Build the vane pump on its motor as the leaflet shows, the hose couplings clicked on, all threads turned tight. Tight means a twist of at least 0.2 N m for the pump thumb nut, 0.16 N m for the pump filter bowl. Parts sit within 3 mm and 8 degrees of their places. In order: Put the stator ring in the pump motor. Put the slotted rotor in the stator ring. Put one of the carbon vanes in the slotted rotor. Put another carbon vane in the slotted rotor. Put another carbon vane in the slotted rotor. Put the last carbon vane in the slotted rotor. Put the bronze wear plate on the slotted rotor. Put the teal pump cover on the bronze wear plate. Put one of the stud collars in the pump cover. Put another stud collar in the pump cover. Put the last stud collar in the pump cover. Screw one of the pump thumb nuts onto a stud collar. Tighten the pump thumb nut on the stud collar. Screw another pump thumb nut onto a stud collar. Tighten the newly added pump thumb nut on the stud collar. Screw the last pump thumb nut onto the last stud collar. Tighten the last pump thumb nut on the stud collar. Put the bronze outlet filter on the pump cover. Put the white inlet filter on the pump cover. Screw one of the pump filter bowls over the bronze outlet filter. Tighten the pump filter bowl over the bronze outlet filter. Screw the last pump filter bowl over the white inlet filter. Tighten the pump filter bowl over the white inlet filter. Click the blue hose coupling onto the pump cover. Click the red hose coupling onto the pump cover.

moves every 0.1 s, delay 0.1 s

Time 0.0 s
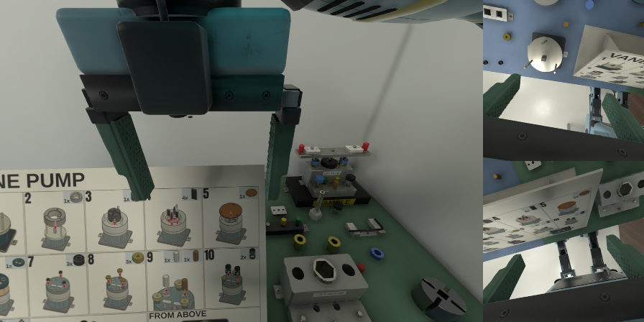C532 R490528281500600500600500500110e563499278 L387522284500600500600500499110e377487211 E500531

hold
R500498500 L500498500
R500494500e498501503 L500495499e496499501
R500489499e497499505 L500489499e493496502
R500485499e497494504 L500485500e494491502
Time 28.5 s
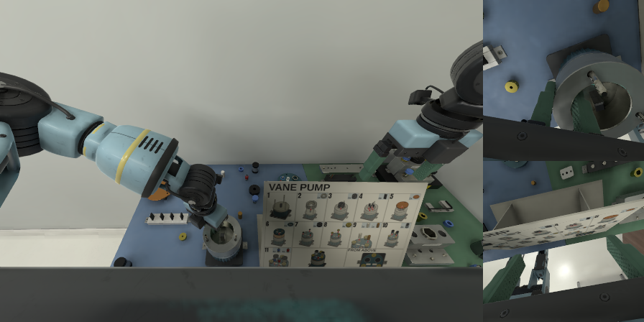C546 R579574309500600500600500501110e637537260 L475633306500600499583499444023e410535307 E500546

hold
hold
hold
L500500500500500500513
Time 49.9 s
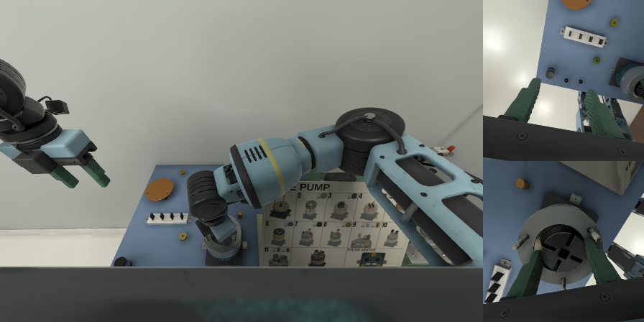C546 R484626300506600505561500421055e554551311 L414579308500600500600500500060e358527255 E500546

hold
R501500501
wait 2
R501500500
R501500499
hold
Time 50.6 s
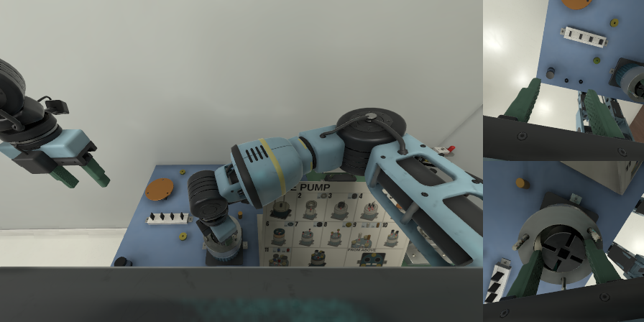C546 R484626299506600505561500421055e554551310 L414579308500600500600500500060e358527255 E500546

R499500498
hold
R498500499
R497500499
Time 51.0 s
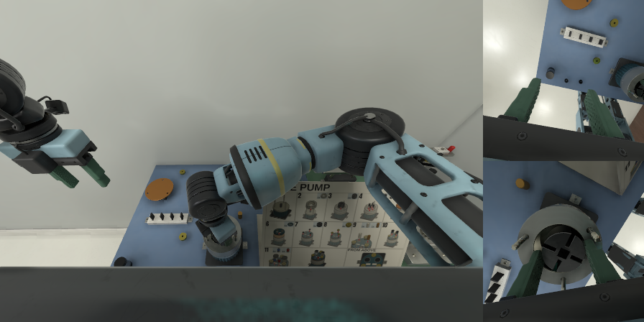C546 R484626299506600505561500421055e554550310 L414579308500600500600500500060e358527255 E500546

hold
R496500500
hold
R496500501
R496499502
R498499502
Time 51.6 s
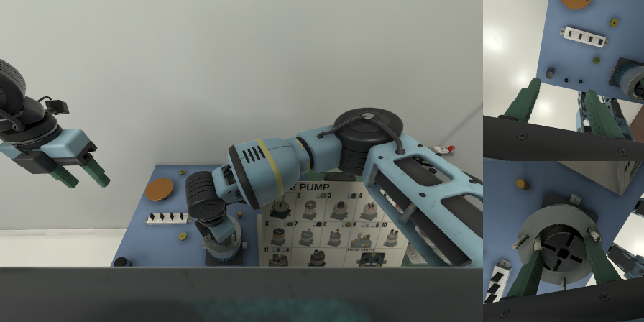C546 R484626300507600505561500421055e553551310 L414579308500600500600500500060e357527255 E500546

R499500501
R500499500
R501499500
R501499500500499500500
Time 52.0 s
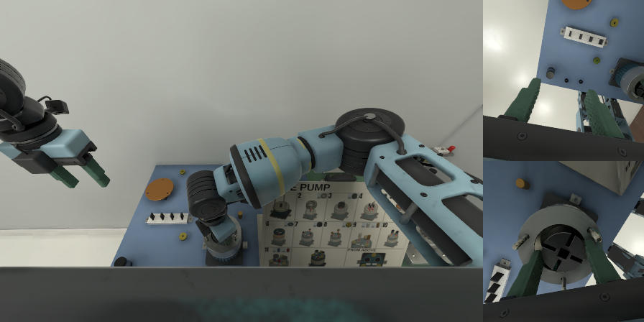C546 R484626299506600505561500421055e554551310 L414579308500600500600500500060e358527255 E500546

R501500500
hold
hold
R501500500
R502500501
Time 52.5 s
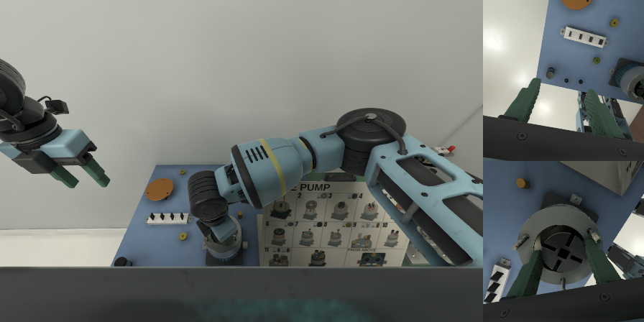C546 R484626299506600505562500421055e554551310 L414579308500600500600500500060e358527255 E500546

hold
R503500501
R504500502
R505501502
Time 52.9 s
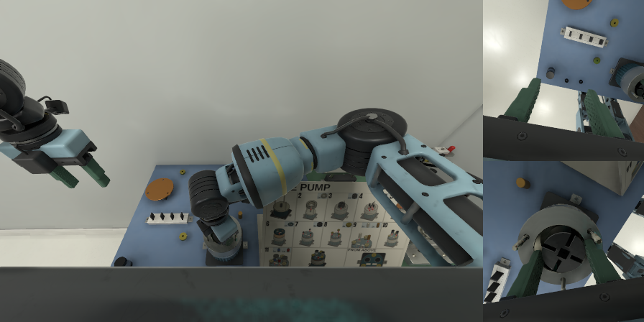C546 R485626300505600504562500421055e555551311 L414579308500600500600500500060e358527255 E500546

R506501501
R505500500
R503501500500500499500
R501500500
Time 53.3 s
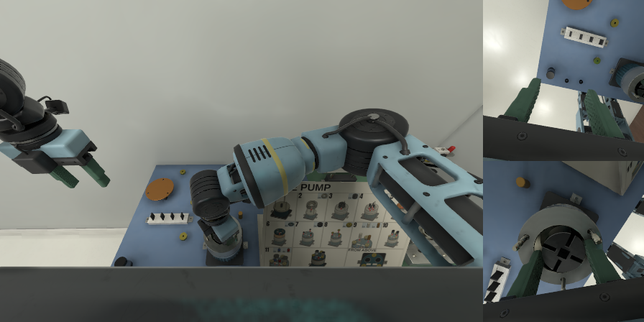C546 R485626299505600504562500422055e556551310 L414579308500600500600500500060e358527255 E500546

R500499500500500500500
R499498500
R498497500
R498498500
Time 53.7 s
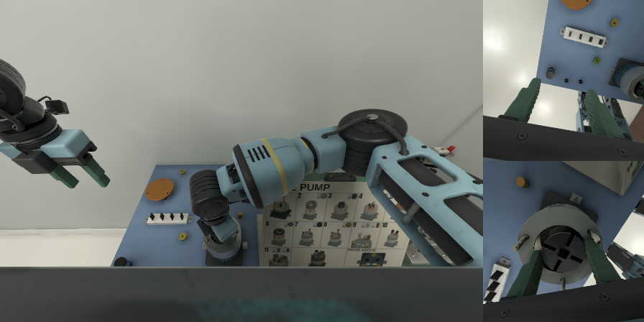C546 R484626299505600504562500422055e555551310 L414579308500600500600500500060e358527255 E500546

R498499500
R498500500
R499501500
R499501498
R499500495
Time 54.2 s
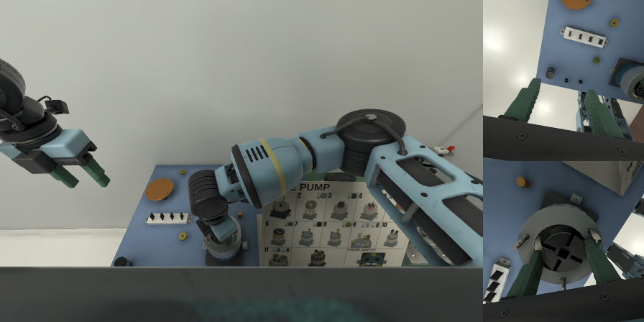C546 R484626300505600504562500422055e555551311 L414579308500600500600500500060e358527255 E500546

R498500495
R497501495
R497500494
hold
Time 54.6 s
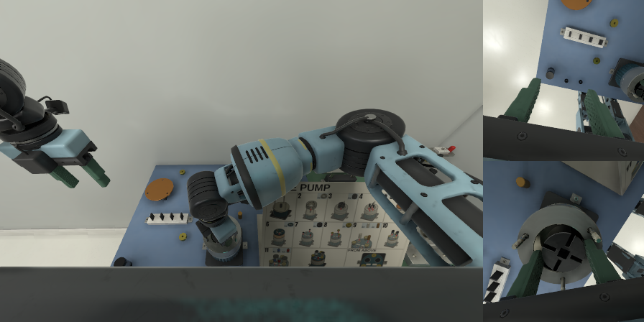C546 R484626299506600505562500421055e554551310 L414579308500600500600500500060e358527254 E500546

R497500495499499500500
R498500496
R499499498
R500497499499499501500
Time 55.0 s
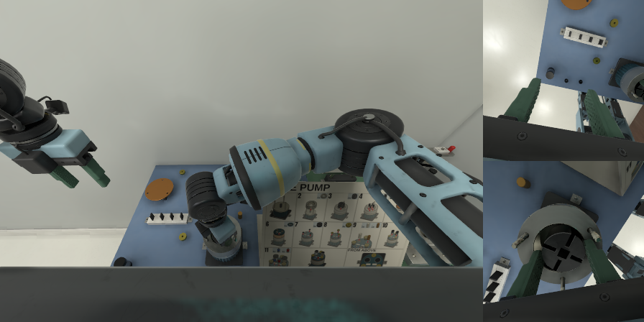C546 R484626299506600505562500422055e554551310 L414579308500600500600500500060e358527255 E500546

R500496500
R501497501
R501500501
R500501500
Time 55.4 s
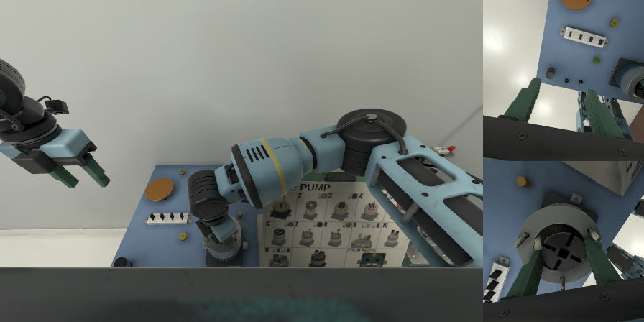C546 R484626299505600504563500422055e555551310 L414579308500600500600500500060e358527255 E500546

R500501500500500499500
hold
hold
hold
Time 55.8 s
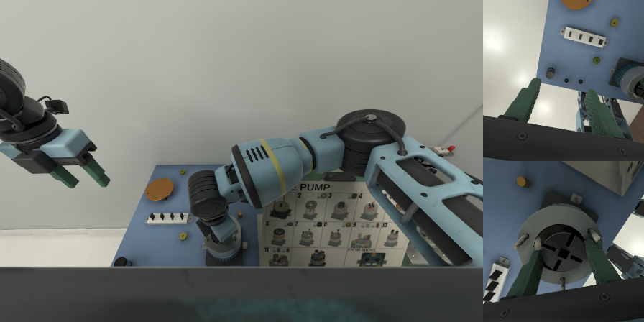C546 R484626300505600504563500422055e555551311 L414579308500600500600500500060e358527255 E500546

hold
R500501500
R499501500
R498500501
hold
R497500502
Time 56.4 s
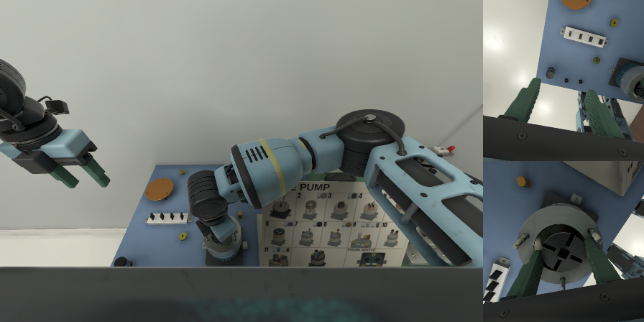C546 R484626300506600504563500422055e554551311 L414579308500600500600500500060e358527255 E500546

R497500503
R496500503
R496499503
R497498503
R498497502501501501500
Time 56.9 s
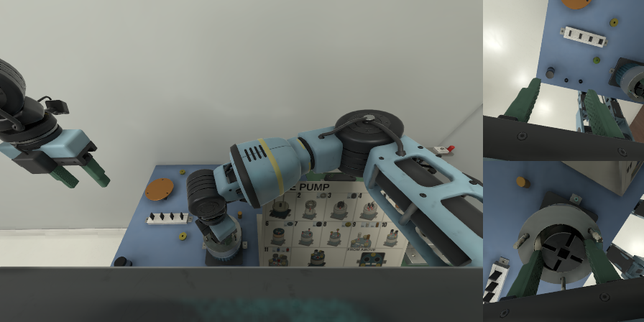C546 R484626300506600504563499422055e554551311 L414579308500600500600500500060e357527255 E500546

R499496501
R500497500501501501500
R500499499
R500500499500501500500
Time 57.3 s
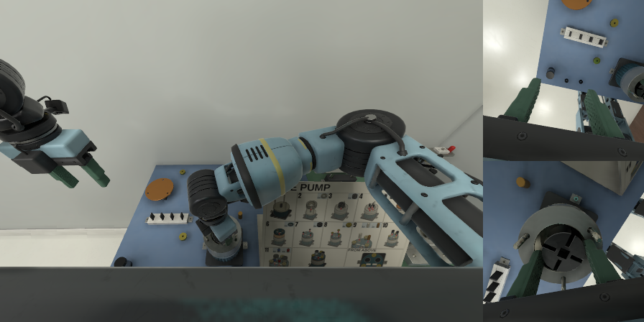C546 R484626299506600504562500421055e555551310 L414579308500600500600500500060e358527255 E500546

R500501500
R500501500
hold
hold
hold
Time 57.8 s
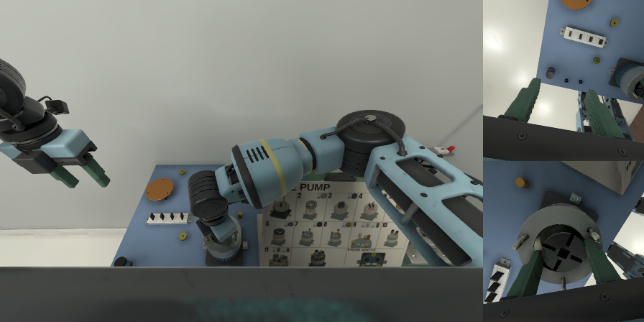C546 R484626299505600504561500421055e555552310 L414579308500600500600500500060e358527255 E500546

hold
R500500500
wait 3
R500499500
hold
R500500500
R500500501
R501500502
R501500503
hold
R502500504
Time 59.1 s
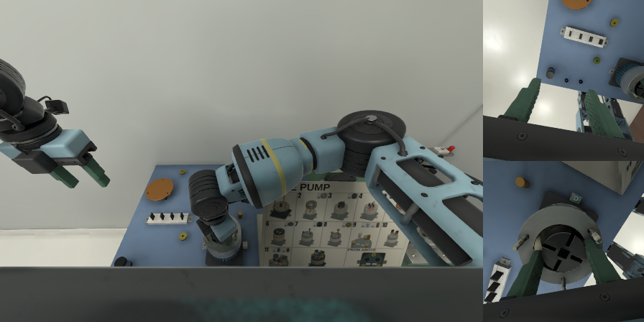C546 R484626300505600504561500421055e555552311 L414579308500600500600500500060e358527255 E500546

R502500505
R503500506
R504500506
R504500505
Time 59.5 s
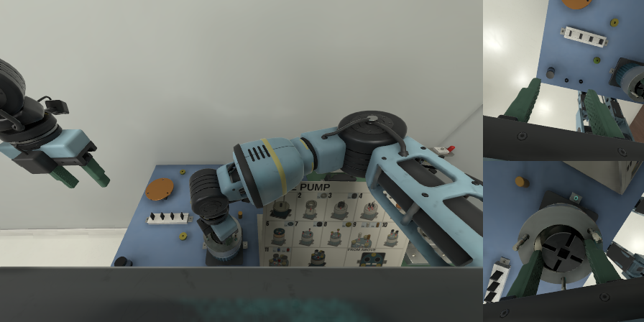C546 R484626300504600503562500421055e556552311 L414579308500600500600500500060e358527255 E500546

R503500503
R502500502502500498500
R501500500501499498500
hold
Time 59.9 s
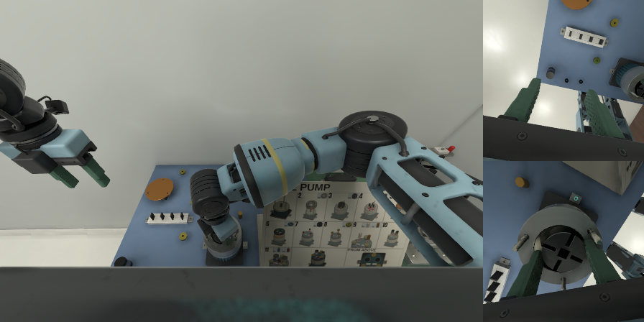C546 R484626300505600504562500422055e555552311 L414579308500600500600500500060e358527255 E500546

R500501499
hold
R500500498
hold
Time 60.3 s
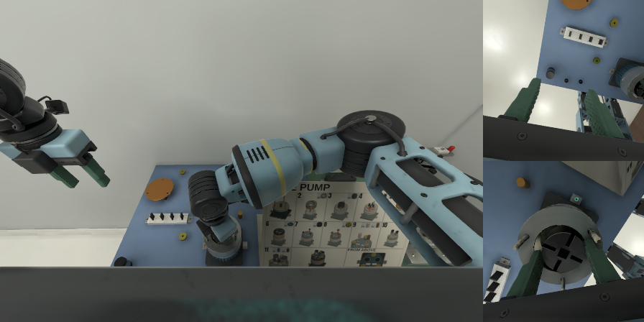C546 R484626300505600505562500422055e555552310 L414579308500600500600500500060e358527255 E500546

R500500499
R501500500
R502500500
hold
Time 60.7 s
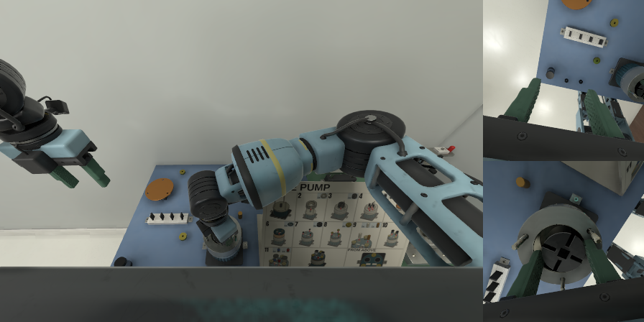C546 R484626299505600504562500422055e555552310 L414579308500600500600500500060e358527255 E500546

R503500499
R504500499500500499500
R505500499
R506500499
hold
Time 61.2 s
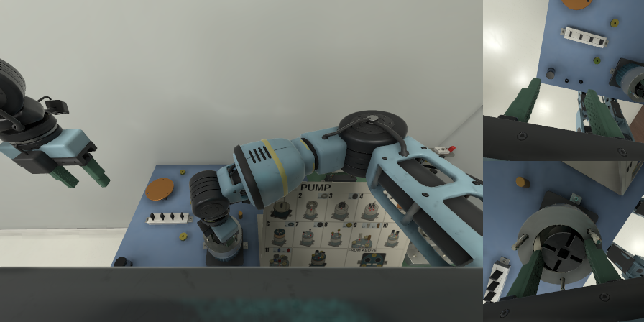C546 R485626299505600504562501422055e556552310 L414579308500600500600500500060e358527255 E500546

R504501499
R502501500500501498500
R501501500
R499500500500501499500
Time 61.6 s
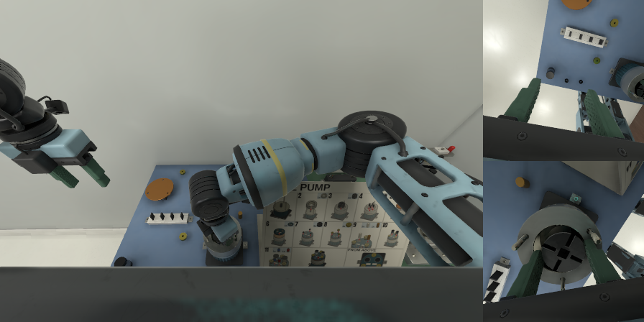C546 R484626299505600504562500421055e555552310 L414579308500600500600500500060e358527255 E500546

R499500501
R498500501
hold
hold
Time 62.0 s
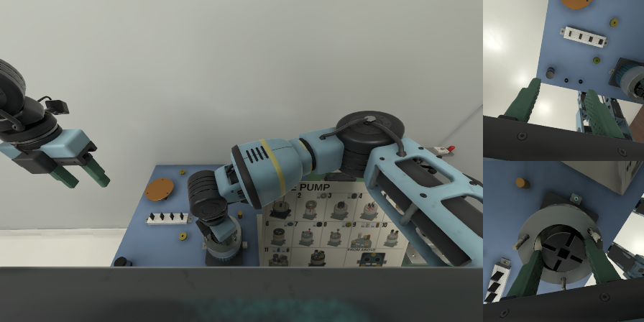C546 R484626300506600504561500421055e554552310 L414579308500600500600500500060e358527255 E500546

R499500500500499500500
hold
R499499499
R499500498
hold
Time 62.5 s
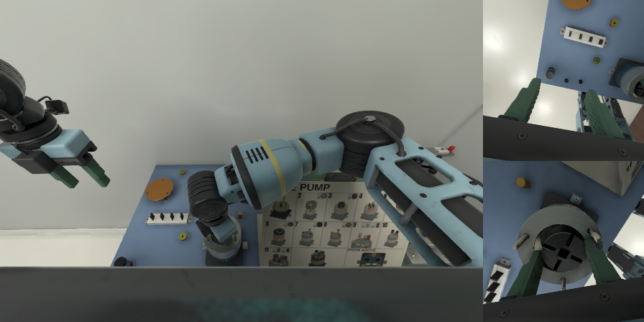C546 R484626299506600505562500421055e554552310 L414579308500600500600500500060e358527255 E500546

R500499497499500500500
R499500496
R498500495
R499500494
R498500493
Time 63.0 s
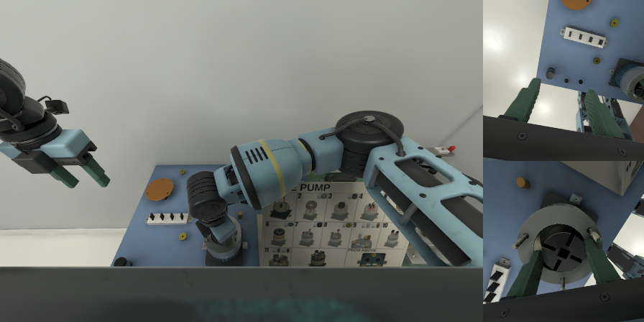C546 R484626299506600505562500421055e554552310 L414579308500600500600500500060e358527254 E500546

hold
R498500494
R499500496498499501500
R500500498498498501500
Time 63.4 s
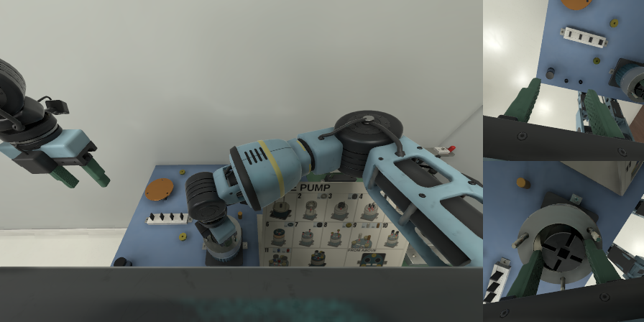C546 R484626299506600505562500422055e554552310 L414579308500600500600500500060e358527254 E500546

R500500499499498500500
R500499500
R500499501
R500499502
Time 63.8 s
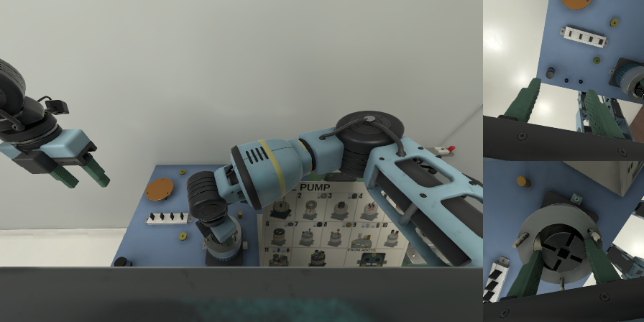C546 R484626299506600505564500423055e555552310 L414579308500600500600500500060e358527255 E500546

hold
R500500502
R500500501
hold
R499500501
R498500501
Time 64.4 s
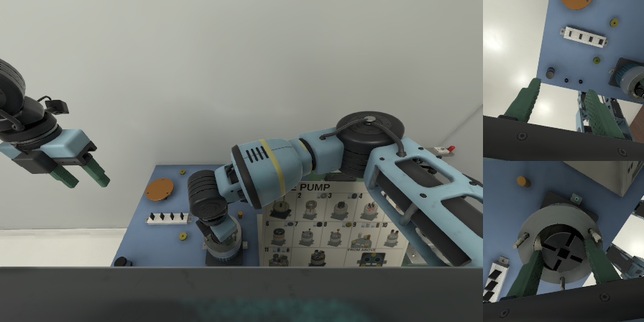C546 R484626299506600504563500423055e554552310 L414579308500600500600500500060e358527255 E500546

R498500501500500500500
hold
hold
R499498500
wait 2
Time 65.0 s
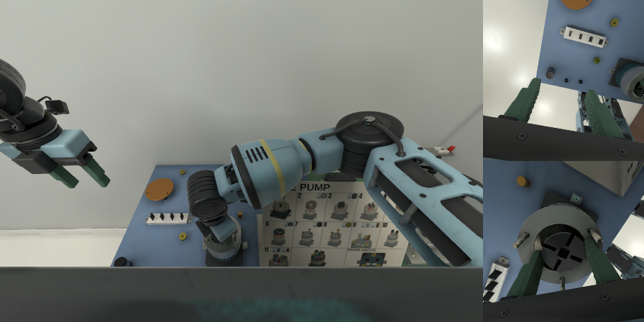C546 R484626299506600504563499423055e554552310 L414579308500600500600500500060e358527255 E500546

hold
R500498500
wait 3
R500500500500500500510
R500500500500500500507
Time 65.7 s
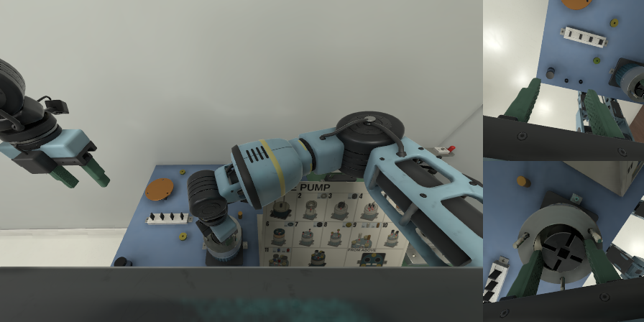C546 R484626299506600504563500423064e555552310 L414579308500600500600500500060e358527255 E500546

hold
hold
R500497500 L500503501500500500460
R499484500 L501516505500500500460
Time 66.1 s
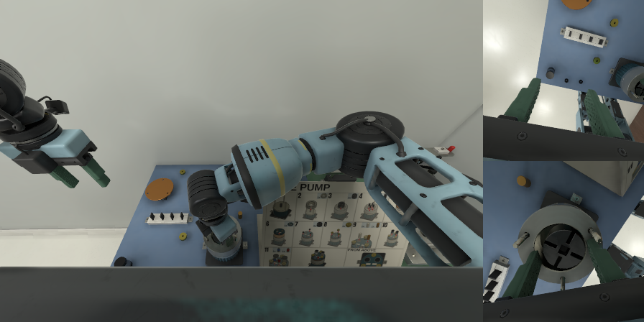C546 R484625299506600504564500423062e555552310 L414579309500600500600500500059e358527255 E500546

R500470500 L502532509500500500460
R507461499500496500500 L502543513500500500474
R517457497500492501500 L501548514
R529462494499489501500 L502550515
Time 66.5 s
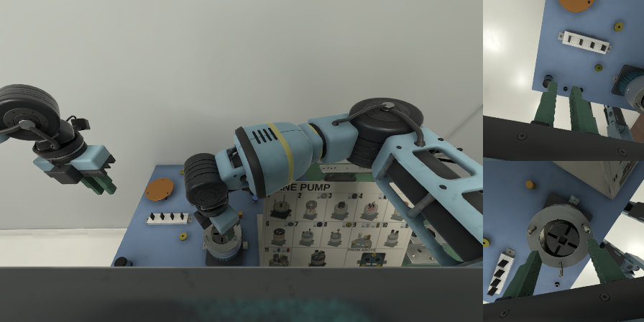C546 R487610299505600505568500427062e560543311 L415597313500600500600500500018e359531261 E500546

R539470493499488500497e540479497 L503551514e506516520
R545476494499488500500e546482494 L502551514e506521520
R547478495499488500500 L501550514e508520520
R548481496499488500500 L502550514501499501500
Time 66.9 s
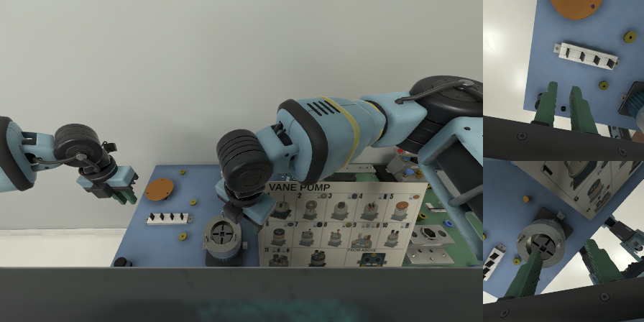C546 R506598296503600504580500440059e580536308 L416619319500600499600500500018e362538269 E500546

R549483499499488500500 L502549512
R550485501498488500500 L501544508
R550486502498488500500 L500536504
R550487504499488500500 L500519502
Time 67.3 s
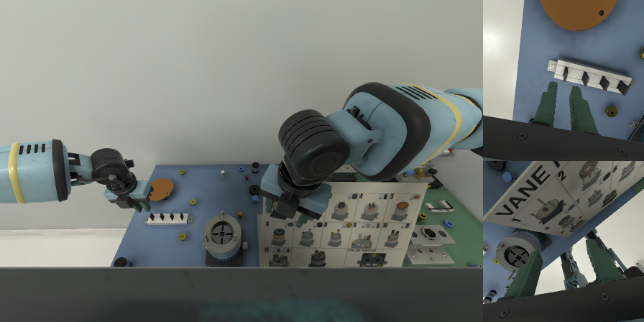C546 R527591296501600503590500456059e604534297 L417638323500600500600500501018e367545277 E500546

R549487505499488500500 L500505500
R549487507499487500500
R549488509499487500500e540502458
R549489512499488500500e535502458
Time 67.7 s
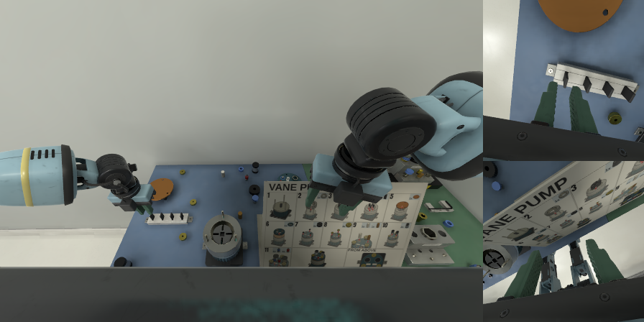C546 R549585299500600502597501474059e624535280 L417640323500600500600500501018e367546278 E500546

R549489514499488500500
R549490516499488499500 L500501500
R546489517499488499500
R540491516499489499500
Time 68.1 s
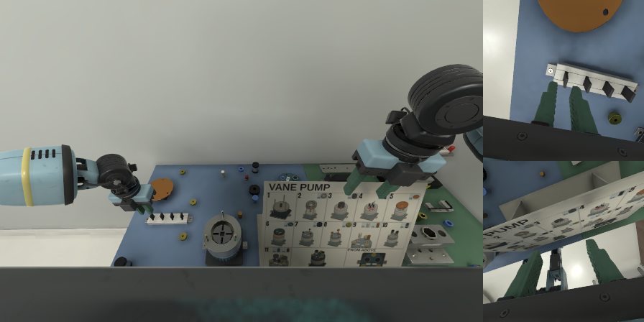C546 R570580305499600501600501492059e635538264 L417640323500600500600500501018e367546278 E500546

R531494514499491500500
R517497509
hold
R500499500501500499500
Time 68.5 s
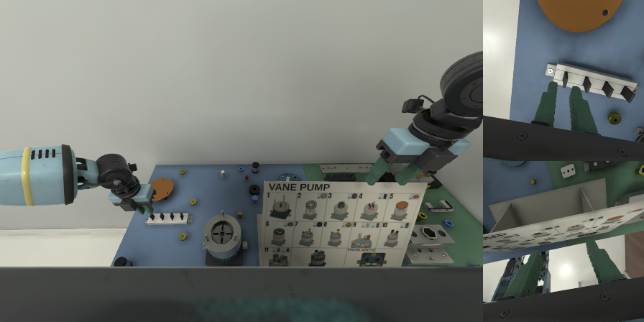C546 R579579309499600500600501500059e637539260 L417640323500600500600500501018e367546278 E500546

R499499500
L500501500500501500500
L502506501500502500500
L502511501500502500500
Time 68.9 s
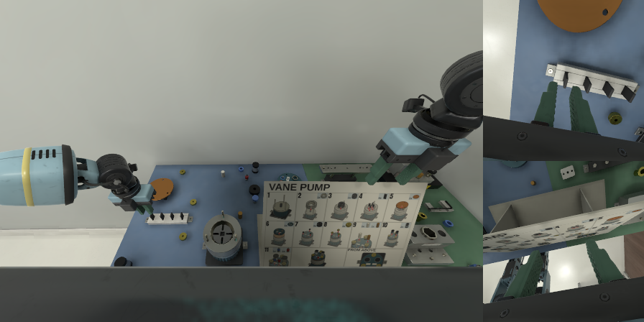C546 R579578309500600500600500500059e637539260 L417641324500600500600500499018e368547278 E500546

L501513501e502510502
L500512501e501512501
L500509500
L500506500
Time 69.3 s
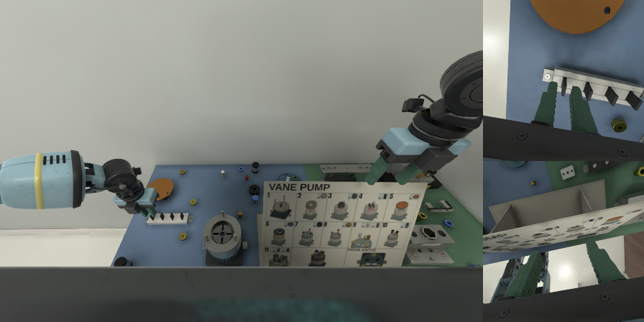C546 R579578309500600500600500500059e637539260 L417646324500600500600500498018e368550279 E500546

hold
hold
L500500500500500500482
hold
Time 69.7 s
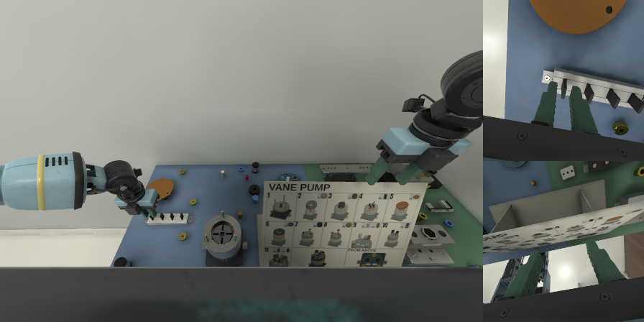C546 R579578309500600500600500500059e637539260 L417646324500600500600500498017e369551279 E500546

hold
hold
hold
hold
L500484500
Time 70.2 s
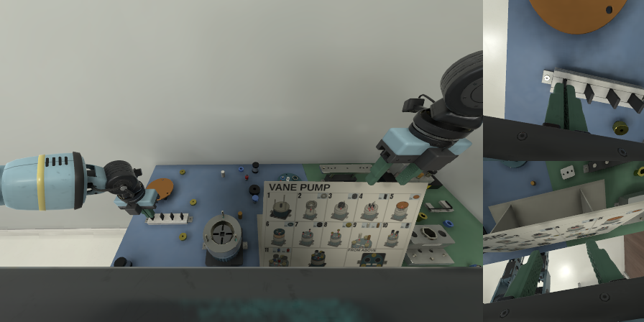C546 R579578309500600500600500500059e637539260 L417646324500600500600500498002e369551279 E500546

L502467499
L510457497
L520456494
L531460491e506483507
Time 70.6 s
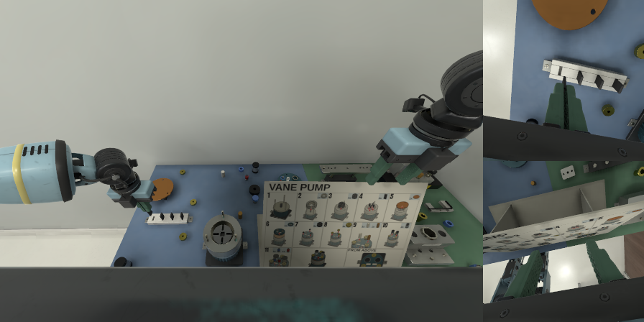C546 R579578309500600500600500500059e637539260 L422630323500600501600500498002e367544277 E500546

L539467489499500499500e512484514
L544472488e516486519
R500501500 L546476487e521488523
L548479486e525488526
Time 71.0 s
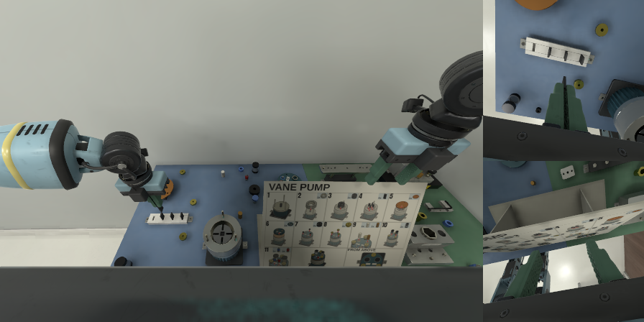C546 R579579309500600500600500500059e637539260 L440617317500600500600500499002e373538284 E500546

L548480486
L549483486
L549484487
L550486486
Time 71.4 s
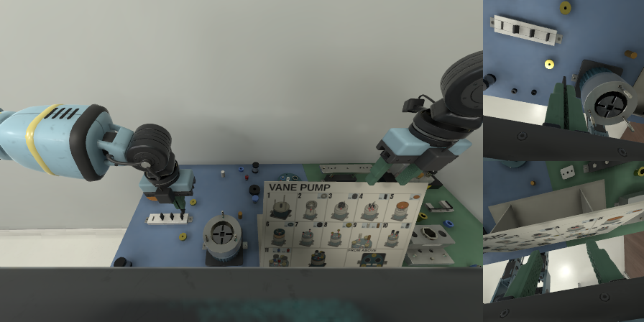C546 R579578309500600500600500500059e637539260 L459609311500600501600500499002e383534293 E500546

L550490486e544490524
L548499486499499500500
L542509488
L525523493
